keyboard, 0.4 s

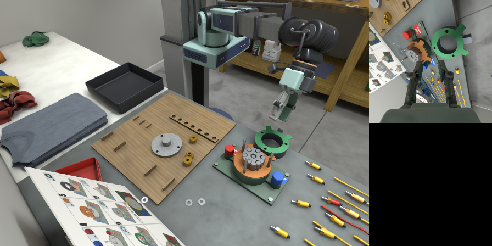R 257 436 486, -33 88 -35, 81 45 37, 37. Camera 581, -4 68 74, 100 6 0

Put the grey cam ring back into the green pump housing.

> d44 f14 w47 k11 q5 j17 z5
